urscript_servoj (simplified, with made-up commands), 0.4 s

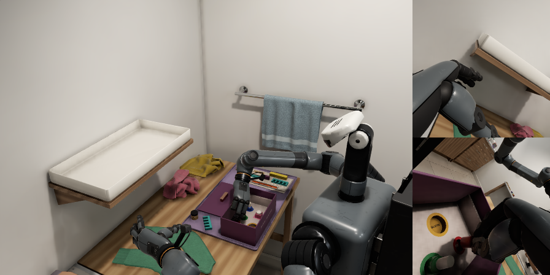R joints 47 55 -43 105 118 -75 -89, 489 -58 75, 11 37 -92, -67 71 20, 6, tips 17 35 124, 25 59 125, 6 57 125, -13 41 58. L joints -28 48 46 124 -83 43 -133, 458 359 311, 57 -77 -28, -81 -57 -10, 96, tips 17 13 122, 29 -106 123, 6 -107 125, -18 -107 121. Torso joints 558. Base. Camera -204 837 974, 62 -65 -43, -74 -67 -4
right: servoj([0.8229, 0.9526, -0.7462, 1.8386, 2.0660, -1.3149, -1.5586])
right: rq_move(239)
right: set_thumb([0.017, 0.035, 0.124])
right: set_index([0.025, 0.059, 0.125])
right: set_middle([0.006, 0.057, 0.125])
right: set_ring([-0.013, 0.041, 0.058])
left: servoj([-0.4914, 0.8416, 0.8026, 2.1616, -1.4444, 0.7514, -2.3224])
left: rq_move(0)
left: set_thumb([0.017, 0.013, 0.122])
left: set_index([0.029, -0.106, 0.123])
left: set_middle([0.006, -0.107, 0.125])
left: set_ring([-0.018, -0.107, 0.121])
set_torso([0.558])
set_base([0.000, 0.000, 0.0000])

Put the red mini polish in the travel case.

right: servoj([0.8204, 0.9444, -0.7481, 1.8252, 2.0668, -1.3170, -1.5647])
right: rq_move(255)
right: set_thumb([0.018, 0.041, 0.122])
right: set_index([0.025, 0.056, 0.124])
right: set_middle([0.006, 0.054, 0.123])
right: set_ring([-0.013, 0.041, 0.059])
set_base([0.000, 0.000, -0.0003])
